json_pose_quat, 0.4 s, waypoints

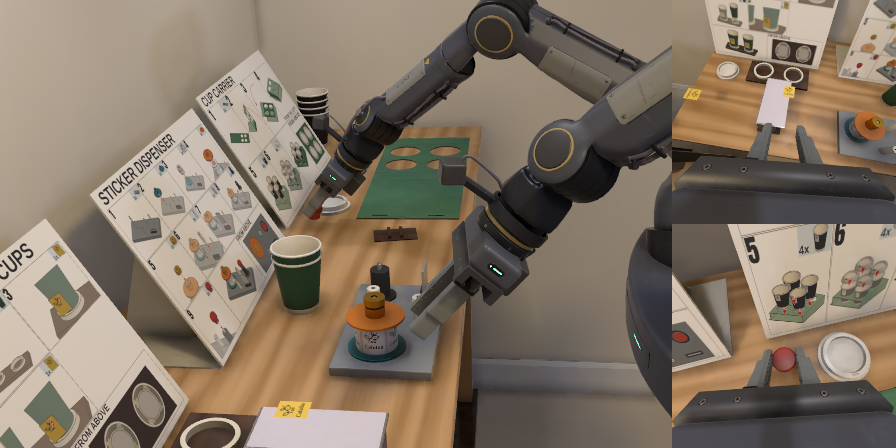R 711 -399 843, 63 -11 -77, -17 -99 0, 32. L 434 291 997, 67 6 -74, 9 -100 0, 34. Base. Camera 349 1086 1444, 19 -90 -39, -98 -18 -7
{"right": {"position": [0.711, -0.399, 0.843], "rotation": [0.029, 0.936, -0.079, 0.341], "gripper": 0.032}, "left": {"position": [0.434, 0.291, 0.997], "rotation": [0.017, -0.932, -0.041, -0.359], "gripper": 0.034}, "base": [0.000, 0.000, 0.000]}

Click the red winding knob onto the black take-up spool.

{"right": {"position": [0.627, -0.275, 0.886], "rotation": [0.001, 0.940, -0.006, 0.340], "gripper": 0.000}, "left": {"rotation": [0.016, -0.932, -0.041, -0.359]}}
